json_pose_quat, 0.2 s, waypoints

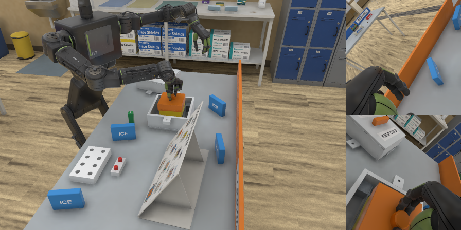R 494 106 143, 3 0 -100, -33 94 -1, 24, tips 15 26 124, 24 65 125, 6 65 125, -10 42 56, -22 42 51. L 468 390 296, 0 0 -100, -100 0 0, 30, tips 15 -24 125, 23 -69 126, 6 -69 125, -10 -40 66, -22 -39 59. Base. Camera 1288 -823 865, -53 63 -57, 77 64 -1
{"right": {"position": [0.494, 0.106, 0.143], "rotation": [0.014, -0.167, 0.986, -0.001], "gripper": 0.024, "thumb": [0.015, 0.026, 0.124], "index": [0.024, 0.065, 0.125], "middle": [0.006, 0.065, 0.125], "ring": [-0.010, 0.042, 0.056], "little": [-0.022, 0.042, 0.051]}, "left": {"position": [0.468, 0.390, 0.296], "rotation": [0.000, 0.706, -0.708, -0.001], "gripper": 0.030, "thumb": [0.015, -0.024, 0.125], "index": [0.023, -0.069, 0.126], "middle": [0.006, -0.069, 0.125], "ring": [-0.010, -0.040, 0.066], "little": [-0.022, -0.039, 0.059]}, "base": [0.000, 0.000, 0.000]}

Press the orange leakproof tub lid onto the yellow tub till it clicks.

{"right": {"gripper": 0.009, "thumb": [0.017, 0.045, 0.118], "index": [0.023, 0.056, 0.122], "middle": [0.006, 0.056, 0.121], "ring": [-0.010, 0.042, 0.057], "little": [-0.021, 0.041, 0.052]}, "left": {"position": [0.467, 0.390, 0.296]}}
